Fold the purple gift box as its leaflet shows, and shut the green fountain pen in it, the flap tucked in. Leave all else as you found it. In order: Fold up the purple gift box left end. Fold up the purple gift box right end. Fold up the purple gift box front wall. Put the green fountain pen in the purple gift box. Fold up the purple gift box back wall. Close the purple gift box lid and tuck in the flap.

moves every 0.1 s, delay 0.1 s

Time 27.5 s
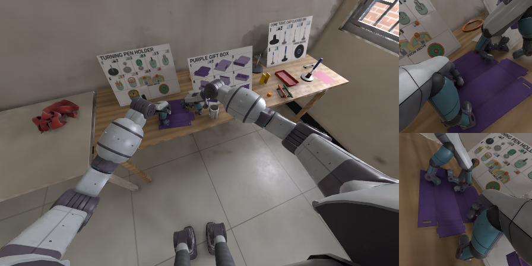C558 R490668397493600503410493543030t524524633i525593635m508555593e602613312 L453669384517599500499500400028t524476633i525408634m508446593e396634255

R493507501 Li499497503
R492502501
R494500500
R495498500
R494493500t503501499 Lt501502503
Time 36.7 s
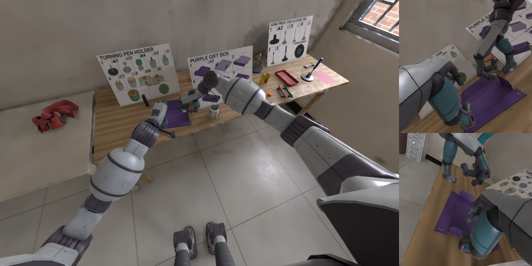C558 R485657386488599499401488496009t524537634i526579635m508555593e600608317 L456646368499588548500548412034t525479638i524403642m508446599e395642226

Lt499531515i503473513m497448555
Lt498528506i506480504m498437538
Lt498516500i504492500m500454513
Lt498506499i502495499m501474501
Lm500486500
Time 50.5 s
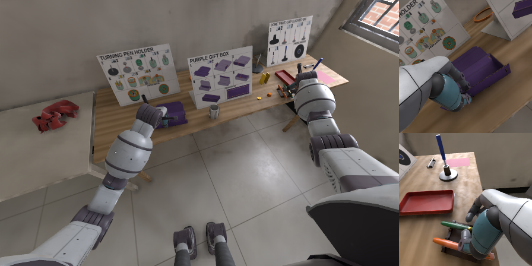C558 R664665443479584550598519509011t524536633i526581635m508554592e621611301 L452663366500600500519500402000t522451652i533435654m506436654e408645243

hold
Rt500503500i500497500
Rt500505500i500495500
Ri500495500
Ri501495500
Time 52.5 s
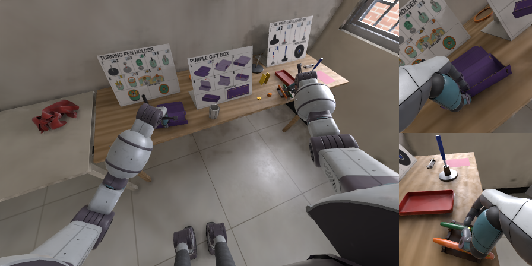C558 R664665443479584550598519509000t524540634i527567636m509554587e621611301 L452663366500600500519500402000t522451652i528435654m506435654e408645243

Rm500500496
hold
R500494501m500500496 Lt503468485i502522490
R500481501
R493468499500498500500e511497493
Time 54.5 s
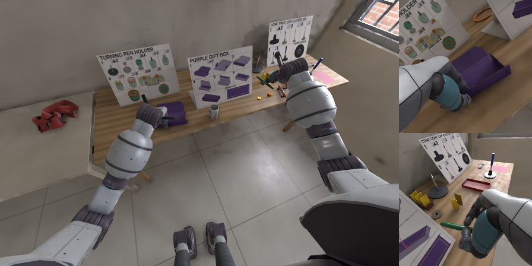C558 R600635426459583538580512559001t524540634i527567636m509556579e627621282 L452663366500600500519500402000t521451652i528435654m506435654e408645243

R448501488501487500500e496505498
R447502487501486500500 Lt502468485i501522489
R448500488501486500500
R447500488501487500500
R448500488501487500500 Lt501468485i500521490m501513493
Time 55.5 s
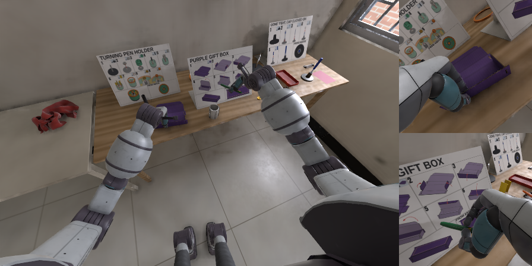C558 R546636412449583520546507589001t524540634i527567636m509556579e618626284 L452663366500600500519500402000t521451652i528435654m506435654e408645243

R448500488501487500500 Li500521490
R448500488501487500500
R448500488501487500500
R447500488501487499500
R448503488501487499500e482502513 Li499520490
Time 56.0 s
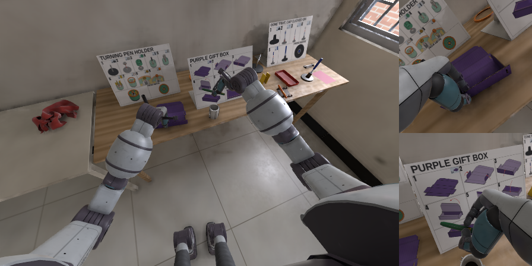C558 R519635406446584510525505597001t524540634i527567636m509556579e608629289 L452663366500600500519500402000t522451652i530435654m507435654e408645243

R448505488501487499500 L500504500
R449509489501487500500
R449513489501487500500 Li501522489
R450517489502488500500
R451519488502488500500
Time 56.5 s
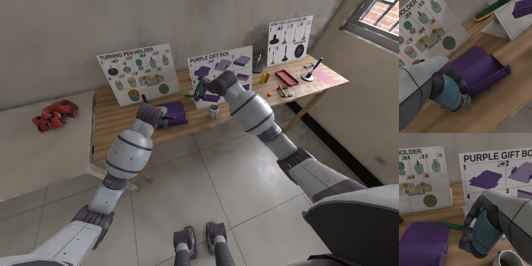C558 R493640399447585499502502600001t524540634i527567636m509556579e597631295 L452663366500600500519500402000t521451652i529435654m506435654e408645243

R452521489501489500500e477504507 Li499520490
R452521489501489500500e477502509
R452522489501488499500 Li498519491
R452523489501488499500 Li497518492
R463517492501491500500
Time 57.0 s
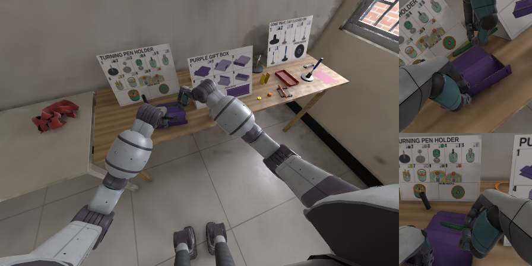C558 R470649393449585491483501599001t524540634i527567636m509556579e587632298 L452663366500600500519500402000t522451652i532435654m507435654e408645243

R481509496
R496502499 Li499520490m500514493
hold
Rt500507498i502492496 Li501522489m501513493
Li503524488m503512494
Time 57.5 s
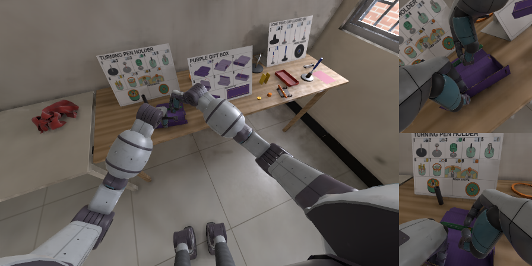C558 R460654390450586487476500597001t524540634i527567636m509556579e580633299 L452663366500600500519500402000t519451652i525435653m504435655e408645243

R499502500
R499510495500501500500 Li500521489m502513493
R498519490500502500500 Li498519491m500514493
R498523488500503500500
R499520490 Li497518492m501513493
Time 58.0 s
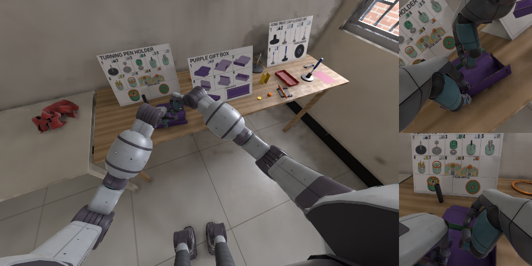C558 R460658388450586488477500597001t524540634i529567636m509556579e581635297 L452663366500600500519500402000t522451652i532435654m506435654e408645243

R500518492 Lm503511494
R501517494
R501514496 Li497519491m501513493
R501510498500500501500
Li498520490
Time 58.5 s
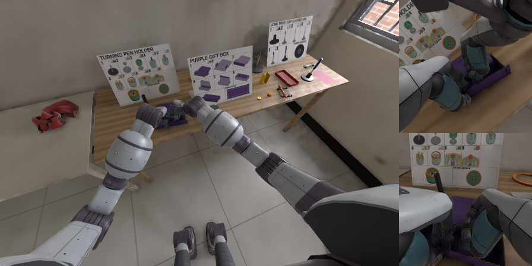C558 R460667384449585489478500598001t524540634i529566636m509556579e581639290 L452663366500600500519500402000t520451652i529435654m504435655e408645243

Li501522489
Li498520491
Li495516493
Li497518491
hold
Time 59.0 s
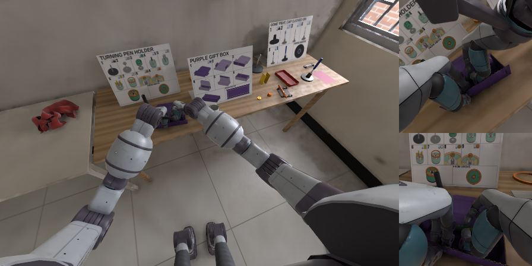C558 R460668384449585489479500598001t524540634i529566636m509556579e581639290 L452663366500600500519500402000t521451652i532435654m504435654e408645243

hold
Lt503469486i498520491
hold
Li499521490
Li502523489
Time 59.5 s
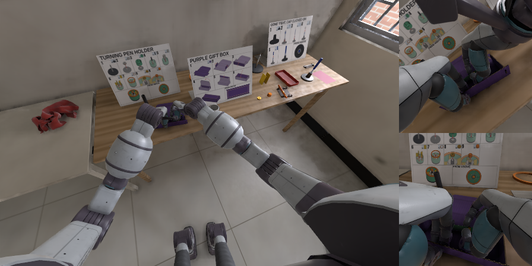C558 R460668384449585489479500598000t524540634i529566636m509556579e581639290 L452663366500600500519500402000t520451652i527435654m504435655e408645243

hold
Rt501503499i500496498 Li498520490
Rt500501500i500499500
Rt500499500i500501500
Li495517492
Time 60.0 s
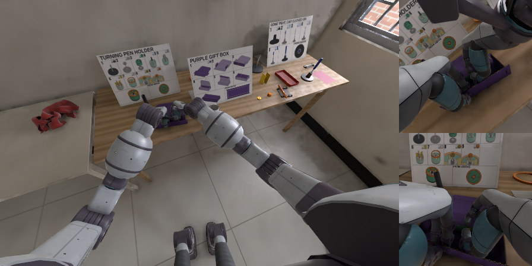C558 R460668384449585489479500598001t524540634i528567637m509556579e581639290 L452663366500600500519500402000t522451652i534435654m504435654e408645243

R500501500t500498500i500502500
Rt500498500i500502500 Li497519491m503513493
Rt500494500i500505500m500500501 Li501522490
Rt500490501i499511499m500499506
Rt500489500i498511499m500498509 Li496518491m501514492
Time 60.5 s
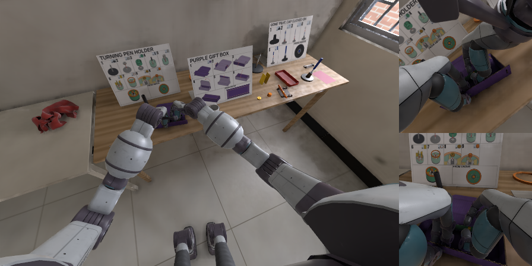C558 R460668384449585489478500598007t524536634i528571637m509556579e581639290 L452663366500600500519500402000t522451652i532435654m506435654e408645243

Rt500491500m500498509
Rt500494499m500500507
Rm500501505 Lt501468485i495516493m500515492
Rt501498499
Rt501499498
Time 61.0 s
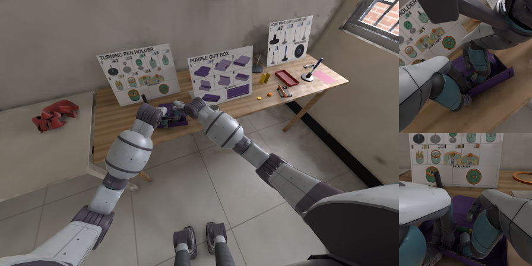C558 R460668384449585489478500598018t524529633i526581636m509554591e581639290 L452663366500600500519500402000t522452652i534436654m508435654e408645243

Lt502468485i496517492m497516491
Rt501499499
Rt501499500
Rt500500501
Rt500500501
hold
Lt503467485i496517491m496517490
hold
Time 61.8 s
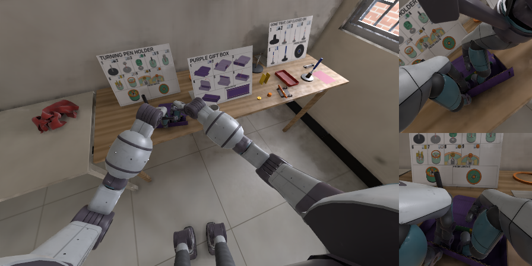C558 R460668384449585489478500598017t524530632i526581636m509555592e581639290 L452663366500600500519500402000t522452652i530436654m510435654e408645243

Rt500500501 Lt504467485i498518491
Li503521490m499515491
Rt500500501
Rt500500502 Li503521490m501514492
Lm503513494
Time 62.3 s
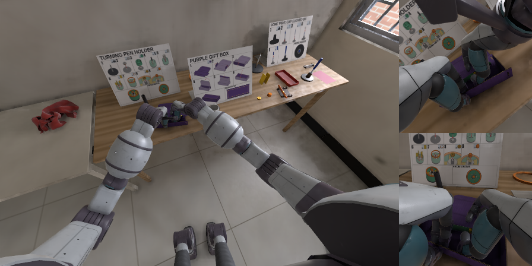C558 R460668384449585489479500598016t524531633i526581636m509555592e581639290 L452663366500600500519500402000t520452652i527436653m503435654e408645243

Rt500500501 Li501519491
Li499518492m501514493
hold
Rt500500499
Li492513494m503513493
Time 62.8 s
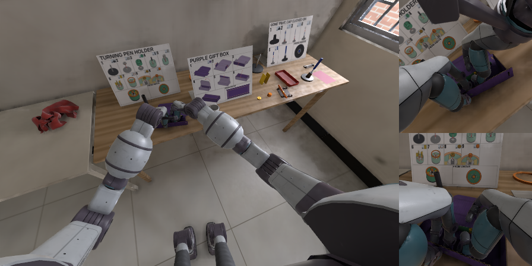C558 R460668384449585489478500598016t524531634i526581636m509555592e581639290 L452663366500600500519500402000t522452652i538437654m503436654e408645243

hold
Lt505467485i492515493m504513493
R501494501 Li496518491
R502482503500500499500e503493509 Li498519490m503515492
R509473504 Li501520490m501516491
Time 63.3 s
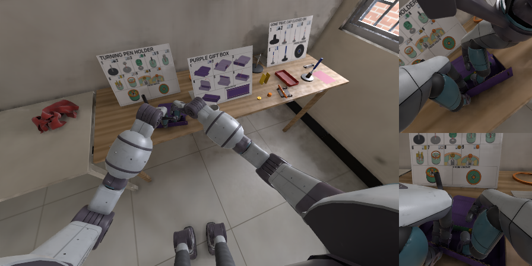C558 R460666384449585489479500598016t524532633i526581636m509555592e581639290 L452663366500600500519500402000t521451652i527436654m506434655e408645243

R520471504499500502500t500501500
R532476503498500506500 L499503499503500501500i496517492m503514492
R541478503498500510500t500502500 L498502496509499502500
R545481502497500511500t500502500 L497500494514499503500i499519491
R546482501497500512500t500503500 L494498492516499503500i501521490
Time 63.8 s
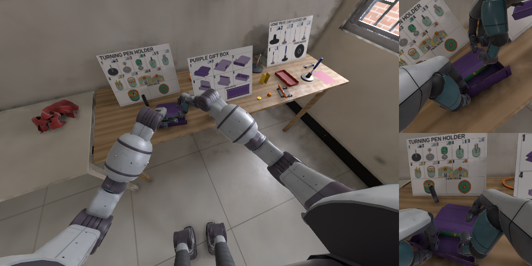C558 R476652385440579487479500598014t524533633i526581636m509555592e596635289 L451663365498600510519510402000t522451652i531435654m504435655e407646236

R536485501498500510500 L494497494514500503500i498520490
R519494501 Li494517492m503515492
R504499501 L499500499i500521490
hold
Li498521490m497516491
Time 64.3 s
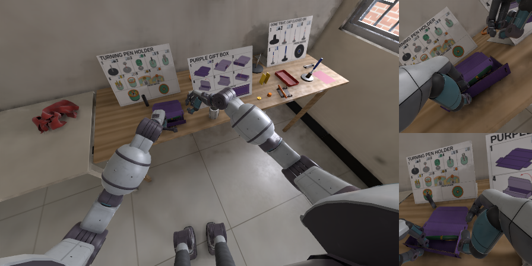C558 R485648386434573486479500598012t524536633i526581636m509555592e605633286 L450662364495598521518522404000t523451652i529434654m511436654e405647229

hold
hold
R501500499 L501500499m496516490
L501500500
Lm498515491
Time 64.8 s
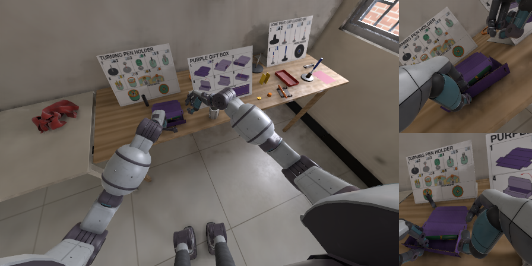C558 R486648386434573486479500598012t524536633i526581636m509555592e605633286 L450662364495598522518522404000t522451652i530435654m504437654e405647229

Lm503511494
hold
hold
Rt500497504i499505506m500500505
Rt500484516i499520517m499504525
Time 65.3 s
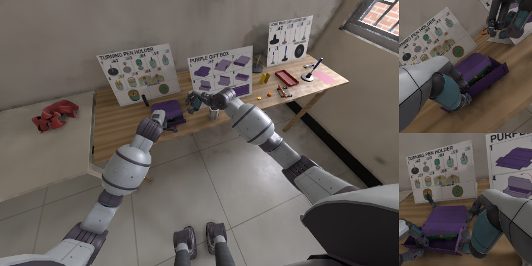C558 R486648386434573486479500598013t524535634i526582638m509554594e605633286 L450662364495598522518522404000t523451652i530434654m505437654e405647229

Rt499469520i501537518m497530551
Rt501461514i503537510m497558552
Rt499470503i505526500m499568532
Rt498483498m500539511
Rt497492498m500521501
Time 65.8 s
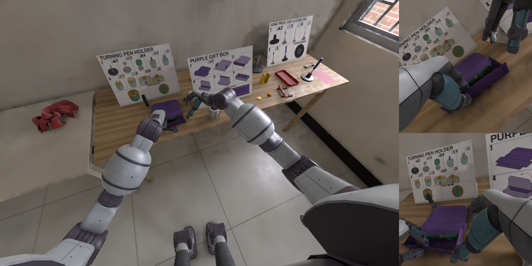C558 R486648386434573486479500598110t524492653i529627654m506618655e605633286 L450662364495598522518522404000t523451652i530434654m505437654e405647229

Rm500508499 Lt502468485
Rm500506499
hold
R500503499 L500500499501500500500
R497513497e501502497 L498499497506500501500
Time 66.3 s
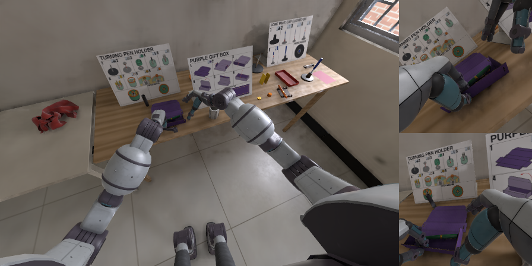C558 R486648386434573486479500598119t521487652i530627655m506630654e605633285 L450662364495597522518523404000t522451652i530434654m505437654e405647228

R495524495 L496497495511500502500
R495528494 L495497493513500503500
R495524494 L494496494514500503500e498501471
R493518495 L495497494514499503500e500501471
R491512495 L495498495513500503500
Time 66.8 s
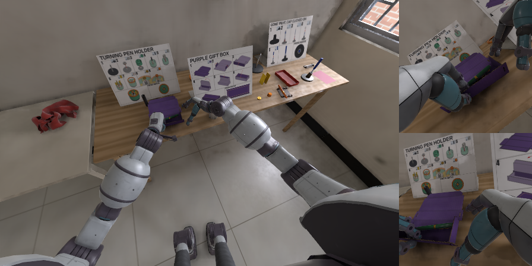C558 R483660383434573486479500598119t521487652i530627655m506630654e603636282 L448660362491590542517543411000t522451652i530434654m505437654e404648216

R488507496 L497500496509500502500
R486503497
R484500497 L500500500
R486500497
R490500498
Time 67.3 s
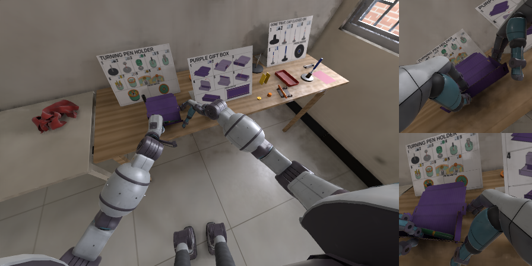C558 R476661381434573486479500598119t521487652i530627655m506630654e598638282 L447659361489587549516550415000t522451652i530434654m505437654e405648211

hold
Ri500503499 Lt501468485
Ri501504499
Rt500501500i501500500m500498500 L500500501499500500500
R499500499501499500500t500504501i500494501m500495500 L499502503492500498500
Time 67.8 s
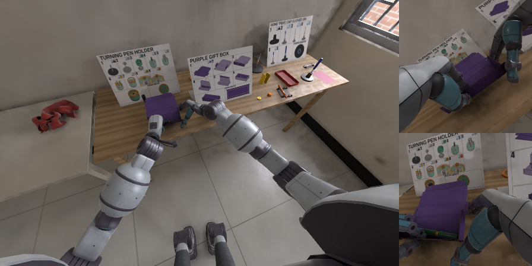C558 R475661381434573486479500598119t522487652i530629654m506630654e597639282 L447659361489587549517550415000t522451652i530434654m505437654e405648211

R498499499502499501500t500508501i500490501m500492500 L499503505485500497500
R497498499504500501500t500510501i500489500m500490500 L499503508481501496500
R497498498506500501500t500511500i501489500m500489500 L499505508480501496500
R496497497508500502500t500510500i501489500m500489500 L499505507480501496500
R496497497510500502500t500510500i501488501m500489500 L499504507480500496500
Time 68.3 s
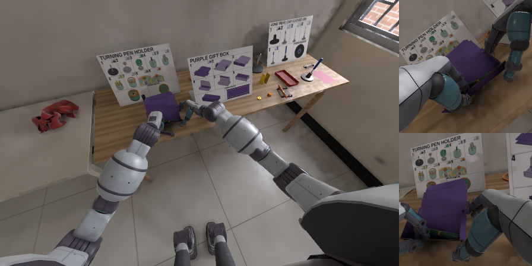C558 R474661381432573492479492598093t522502653i529615654m506614654e597640279 L446662363495597522519523404000t522452653i530435654m505438653e402646227

R495496497509499502500t500510500i501486501m500489500 L500507507481500496500e500493538
R494496497508499502500t500511500i502498501m500489500 L500509507483501497500
R494497498506499501500t500511500m500490500 L501510505488501498500t504465483i499520490
R495498498t500510500i502502500m500490500
Rt501504500i501494500m500498499 L500505500
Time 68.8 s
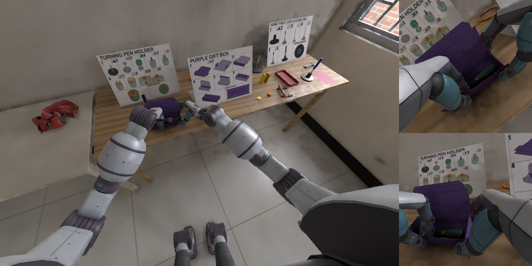C558 R473660380431572499480482596074t521513653i529612655m505602655e597642275 L446662365500600502519502402000t522453653i529437653m505439653e402643239

R498497500501500498500t502518499i500484500m501493498
Rt504533495i500476499m501488497
R498499501501500498500t504536494i500479499m501485497
R499500500498500497500t505538492i500481498m501480496
R499500500496501496500t505538491i500481497m501479495
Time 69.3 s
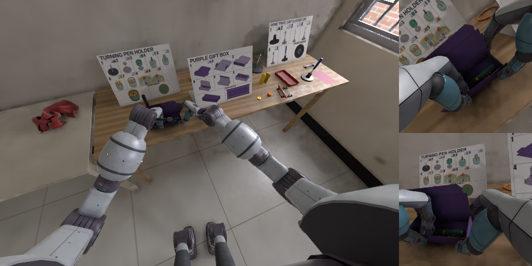C558 R473660380433575499479483596064t521517653i530601655m505602655e596642276 L446662365500600501519501402000t522453653i528436653m505438653e402643240

R499501500494501496500
R499502500493500496500
R498502500493500496500
R498501500494500496500
R498501500496500497500 Lt504467485i501521490
